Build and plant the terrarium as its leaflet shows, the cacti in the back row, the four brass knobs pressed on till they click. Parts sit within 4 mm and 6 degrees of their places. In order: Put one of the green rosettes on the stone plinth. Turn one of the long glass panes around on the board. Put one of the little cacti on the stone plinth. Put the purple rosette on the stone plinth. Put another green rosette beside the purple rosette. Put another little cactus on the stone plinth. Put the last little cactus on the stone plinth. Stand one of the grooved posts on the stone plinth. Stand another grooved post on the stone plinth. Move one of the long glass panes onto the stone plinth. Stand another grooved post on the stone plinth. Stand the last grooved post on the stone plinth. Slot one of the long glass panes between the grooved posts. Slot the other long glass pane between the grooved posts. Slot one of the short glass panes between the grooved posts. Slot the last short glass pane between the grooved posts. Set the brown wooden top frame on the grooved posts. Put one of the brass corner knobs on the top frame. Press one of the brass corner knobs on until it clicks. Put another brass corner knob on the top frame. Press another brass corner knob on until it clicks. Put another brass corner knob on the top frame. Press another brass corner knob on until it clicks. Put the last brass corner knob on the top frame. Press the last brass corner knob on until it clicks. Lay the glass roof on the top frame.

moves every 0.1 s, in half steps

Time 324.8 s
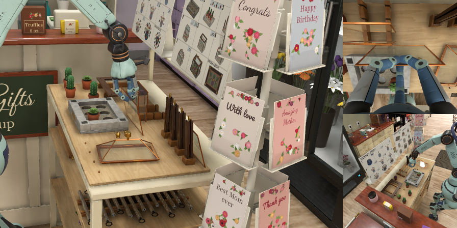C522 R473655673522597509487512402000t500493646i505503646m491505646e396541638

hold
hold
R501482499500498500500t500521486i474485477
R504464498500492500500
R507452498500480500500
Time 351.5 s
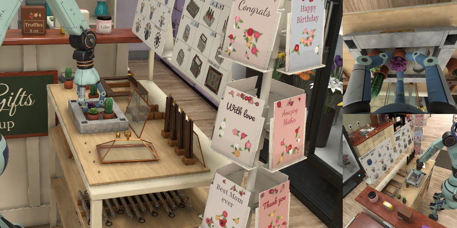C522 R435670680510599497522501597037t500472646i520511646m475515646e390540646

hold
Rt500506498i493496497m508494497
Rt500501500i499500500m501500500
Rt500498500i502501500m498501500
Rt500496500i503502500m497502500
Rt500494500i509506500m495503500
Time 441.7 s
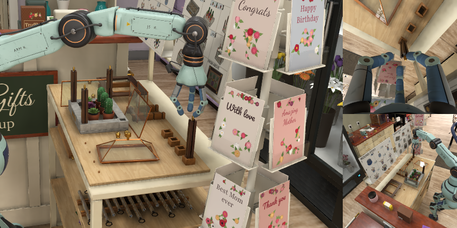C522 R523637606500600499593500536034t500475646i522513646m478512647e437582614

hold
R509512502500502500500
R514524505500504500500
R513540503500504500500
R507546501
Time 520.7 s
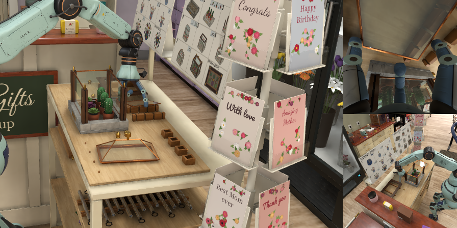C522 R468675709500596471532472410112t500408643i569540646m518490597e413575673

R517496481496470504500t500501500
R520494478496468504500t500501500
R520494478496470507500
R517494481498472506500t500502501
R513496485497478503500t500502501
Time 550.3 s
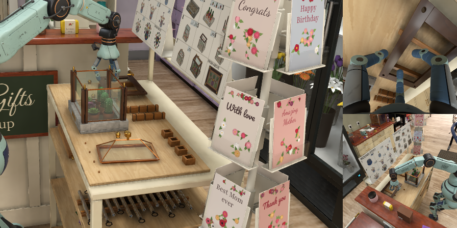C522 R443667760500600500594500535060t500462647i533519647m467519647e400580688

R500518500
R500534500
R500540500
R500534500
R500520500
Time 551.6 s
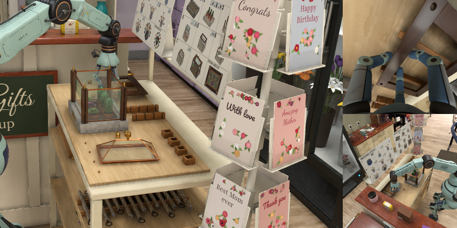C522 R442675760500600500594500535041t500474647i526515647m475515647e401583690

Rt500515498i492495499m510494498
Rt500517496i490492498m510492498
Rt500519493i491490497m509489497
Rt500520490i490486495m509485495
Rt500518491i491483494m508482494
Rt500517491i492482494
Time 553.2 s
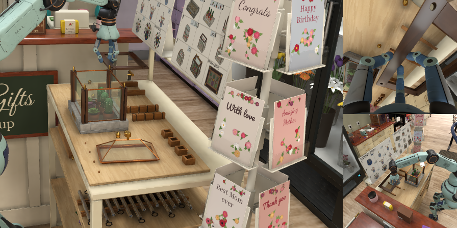C522 R442643756500600500593500536033t500475648i521513648m480513648e398571684

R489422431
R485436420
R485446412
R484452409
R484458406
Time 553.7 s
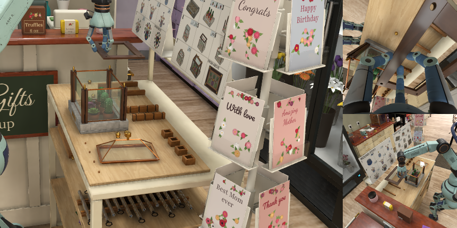C522 R438628733500600500593500536033t500475648i521513648m480513648e391549665

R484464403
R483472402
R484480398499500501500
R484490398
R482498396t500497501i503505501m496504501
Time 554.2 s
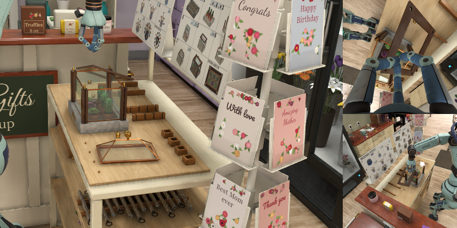C522 R433622706500600501593500536007t500492641i514500643m486500643e381536644

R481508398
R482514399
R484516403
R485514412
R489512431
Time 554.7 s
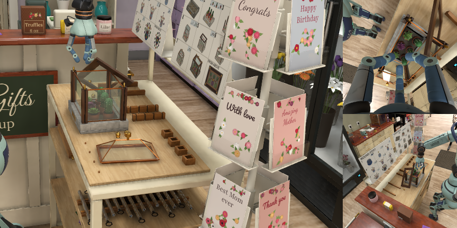C522 R428626681499600501593500536027t500479646i519511646m480511647e370530628

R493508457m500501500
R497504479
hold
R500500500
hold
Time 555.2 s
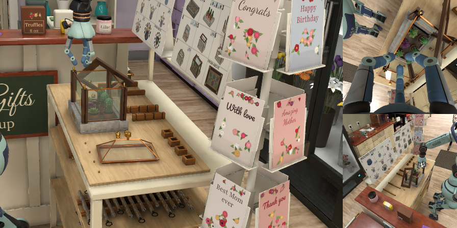C522 R428626676499600500593501536028t500479646i519511646m480511647e367530626

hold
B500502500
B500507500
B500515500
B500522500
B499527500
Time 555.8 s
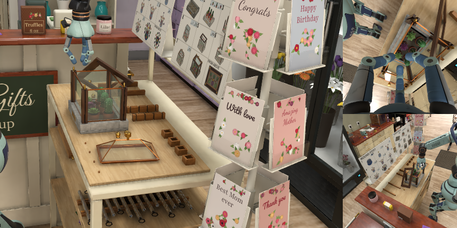C522 R426626681499600500593501536028t500479646i519511646m480511647e365530631

B499531500
B500532500
B500532500
B500529499
B500523499
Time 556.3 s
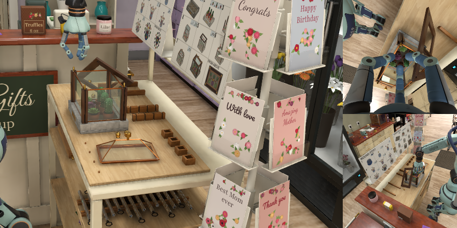C522 R420627698499600500593501536028t500479646i519511646m480511647e359530647

B500517500
B499509500
hold
hold
hold
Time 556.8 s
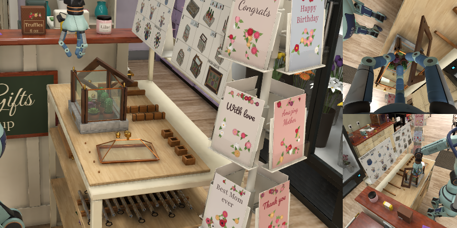C522 R418626701499600500593501536028t500479646i519511646m480511647e357530651

hold
hold
hold
hold
R503498505494500500500t500494500i504502500m496502500
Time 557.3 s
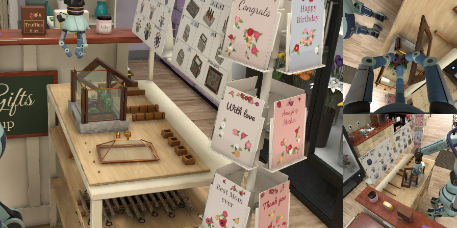C522 R418626701499600500593501536028t500479646i519511646m480511647e357530651

R507494514487500502500t500483500i514508500m487508500
R510492522479498506500i513507500
R513492528474498509500m491505500
R516496530471498509500
R516500533468498509500
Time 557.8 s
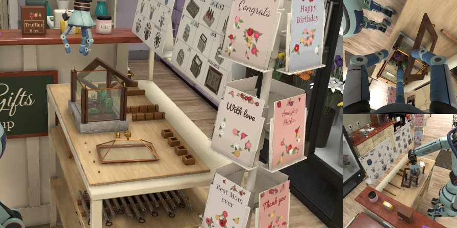C522 R421624707494598480593513536059t500462646i532519647m468519647e367533661

R515506532466498508500
R515512532465498509500
R515524532467498511500
R518536532468498509500
R518550532468496509500
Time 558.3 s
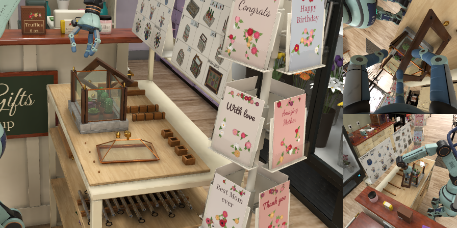C522 R425628714487586451590531530059t500462646i533519646m467519647e382545682

R516562530469496510500
R515566529469498510500
R513562525472498507500
R510546519479498506500
R505530512488500505500
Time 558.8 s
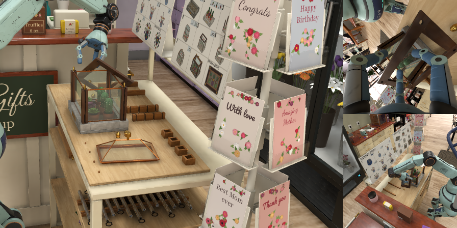C522 R429643721482569430586545522059t500462646i533519646m467519647e393566701

R502516504493500502500
hold
hold
R500500500
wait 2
R500502497499502501500
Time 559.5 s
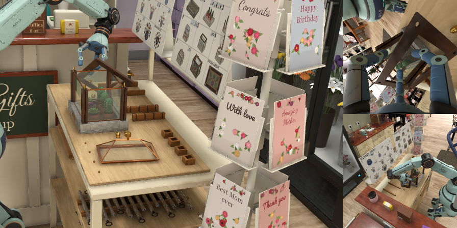C522 R429645722481567428586547521059t500462646i533519646m467519647e394569703

R501506493496506504500
R499510489495508506500
R498510487495506506500
R495510485496504504500
R493510486
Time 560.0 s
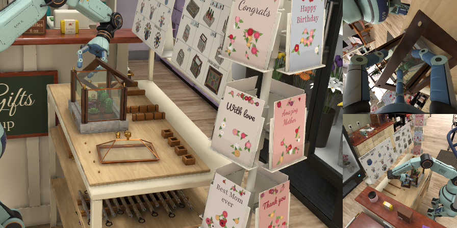C522 R428647719474563427585551514059t500462646i533519646m467519647e396571703

R497508492
hold
hold
hold
hold
Rt500513501i492495501m509495501
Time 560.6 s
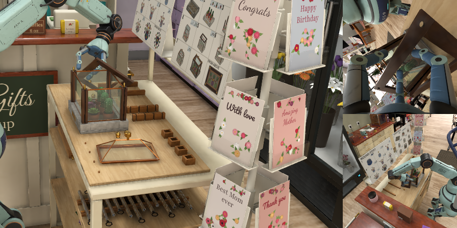C522 R428648718474563427585551514059t500463647i533519647m467519647e396571702

hold
Rt500514500i491495500m509495500
Rt500507499i492496499m507496499
Rt500511498i491495499m509494498
Rt500514496i490493498m509493498
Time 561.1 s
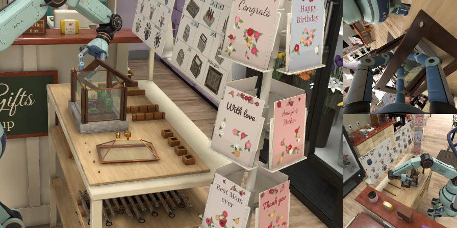C522 R428648718474563427585551514035t500475648i521515648m479515647e396571702

Rt500518494i491491498
Rt500521491i491488496
Rt500522489i492485495
Rt500522488i495484494
hold
hold
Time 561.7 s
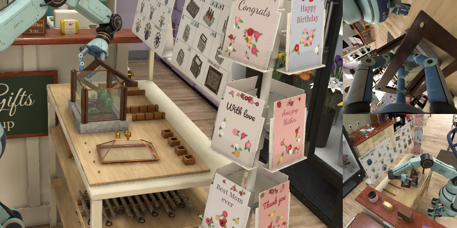C522 R428648718474563427585551514032t500477647i519515647m481516648e396571702

R503494503
R503488505
R502486507
R502486507
R502484507
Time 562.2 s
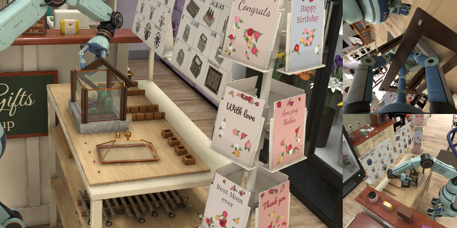C522 R428645719474563427585551514032t500478646i521514647m483519648e396571703

R502486507
R502492504
hold
hold
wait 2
R499494499504500498500
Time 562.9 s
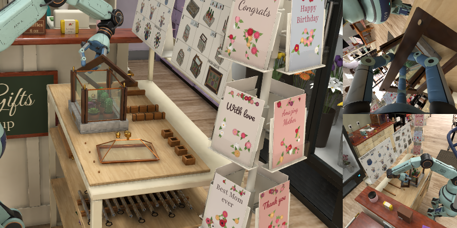C522 R428643720474563427585551514032t500478646i521514647m483519648e396571703

R500488497508500499500
R498482493514500499500
R499478492520500499500
R498472490523500499500
R496472489524500497500
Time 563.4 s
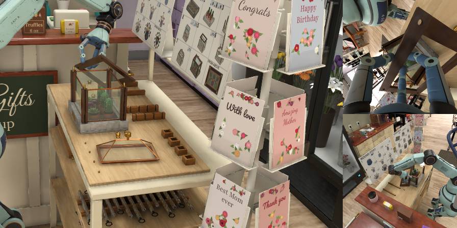C522 R428639718475573436585548521032t500478646i521514647m483519648e393562696

R496474489525502496500
R499474489527502494500
R501474487527502494500
R499476486525504496500
R499478486525504496500
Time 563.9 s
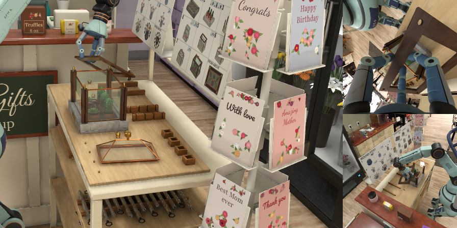C522 R428633716477587456587538530032t500478646i521514647m483519648e387549683

R501480487525504493500
R499480489525504493500
R499482486524506494500
R501484487521504494500
R501486490518504495500
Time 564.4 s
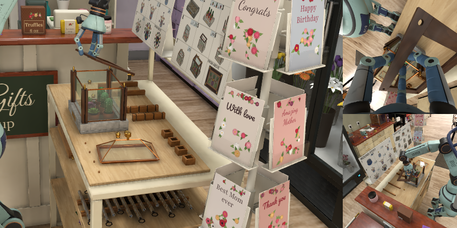C522 R428629713481595477590527534032t500478646i521515647m483519648e380540672

R500490494514502496500
R501494496508502497500
hold
R500498500
hold
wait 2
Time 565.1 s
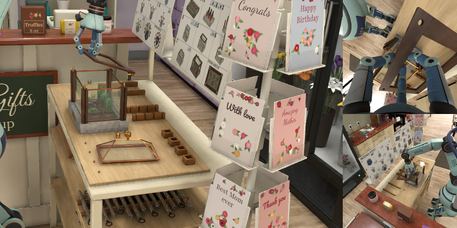C522 R428627712482597484591522534032t500478646i521515647m483519648e377538668

R498500496505500494500
R498498490509502490500
R496498480513504482500
R494498473516504476500
R492498466517504472500
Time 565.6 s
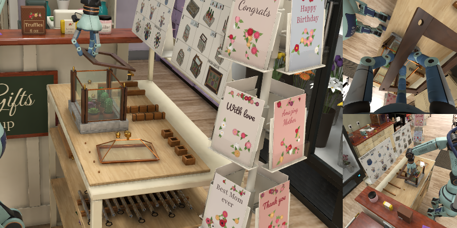C522 R427627709494600493594508534032t500478646i521515647m483519648e369534661

R491500462515506474500
R492500458512504481500
R494502455508504488500
R496504454
R494504455500502497500
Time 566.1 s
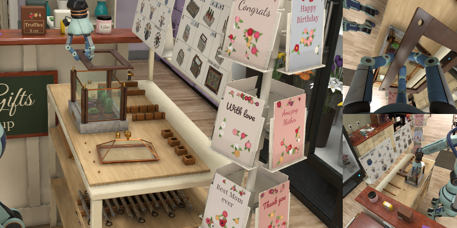C522 R426628697509600503595491530032t500478646i521515647m483519648e356530650

R494504455500502497500
R494504452500504497500
R494504452500504497500
R494502455501502496500
R496502459500502497500
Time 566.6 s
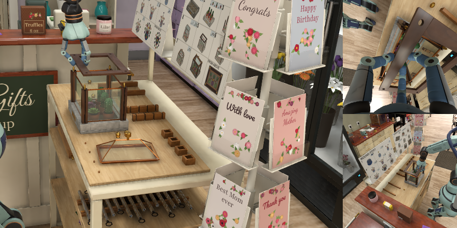C522 R424629685512599504595488527032t500478646i521515647m483519648e349529646

R495502466499502499500
R499502480
hold
R500500500
hold
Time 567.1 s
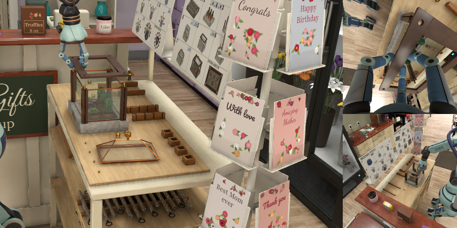C522 R424630680512599503596488527032t500478646i521515647m483519648e346528645

hold
R500512503
R502526507499502499500
R502530504
R501526501
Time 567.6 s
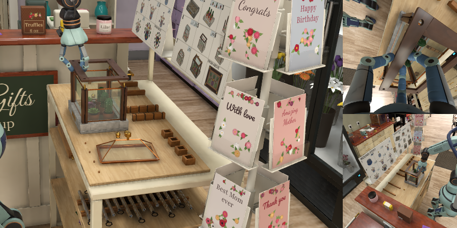C522 R424634681512599503596487526032t500478646i521515647m483519648e349529647

R499520499
R500516500
R500514500
R500512500
R500508500
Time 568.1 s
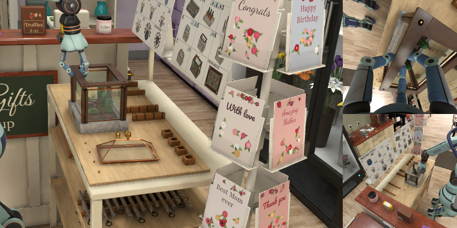C522 R424639681512599503596487526032t500478646i521515647m483519648e352529648

hold
hold
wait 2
R500504500
R500508500
R500512500
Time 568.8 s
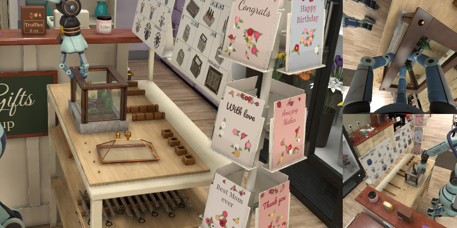C522 R424640681512599503596487526032t500478646i521515647m483519648e352529648

R500510500
hold
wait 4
R500504500t500500501i499498499m501495499
Rt500500499i499500500m501500500
Rt500498500i502501500m498501500
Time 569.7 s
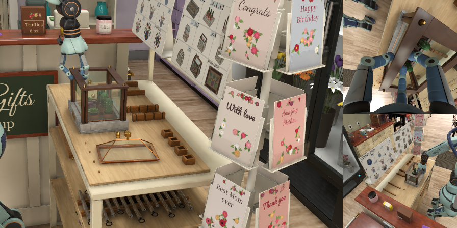C522 R424642681512599503596487526034t500477647i521515647m483519647e353529649

Rt500497499i504502500m496502500
Rt500491500i509503500m488503500
Rt500491500i508502499m488502499
Rt500495500i504500499m492497499
Rm497495499
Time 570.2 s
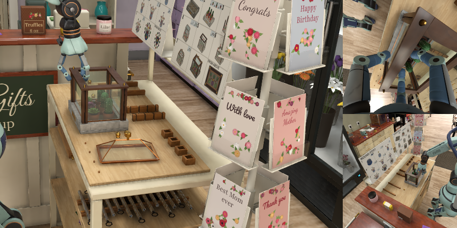C522 R424642681513599503596487526052t500467646i529518647m472522647e353529649

Ri499499500m500496500
Rm500496500
Rm500495500
Ri500499500
Rm500495500
hold
hold
Rm499495499
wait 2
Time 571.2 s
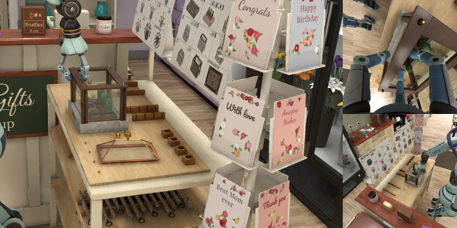C522 R424642681513599503596487526050t500467646i529516647m471518647e353529649

R499482499m500495499
R497462500
R498448514500500503500m500495499
R502446534m500498500
R508458563499500504500m501502501
